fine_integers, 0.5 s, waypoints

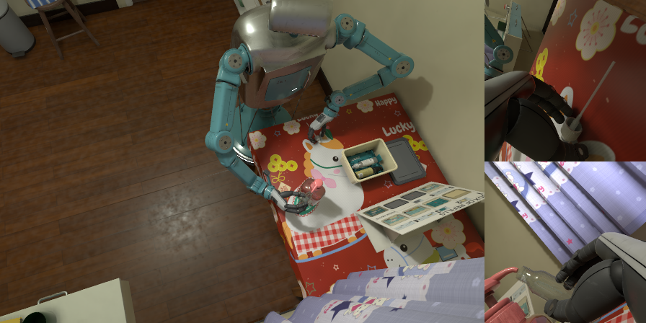R 642 -144 831, 34 93 12, 88 -36 31, 26, tips 16 25 124, 21 66 125, 5 66 125. L 353 115 687, 42 3 -91, -9 100 -1, 41, tips 15 -19 125, 21 -75 125, 4 -75 125. Base. Camera 834 -537 2061, -34 17 -93, 39 92 3
64177,-14378,83100,-12538,-12091,-17630,2574,1558,2537,12449,2071,6576,12532,451,6646,12541,35337,11474,68714,-1281,27055,194,4122,1503,-1858,12451,2102,-7488,12530,429,-7472,12522,0,0,0

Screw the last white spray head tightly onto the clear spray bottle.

64176,-14374,83069,-12542,-12090,-17625,1051,1724,3768,12193,2078,5583,12250,460,6435,12489,35349,11451,68704,-1277,27053,208,4202,1511,-1850,12451,2140,-7641,12558,432,-7419,12543,-13,-7,0
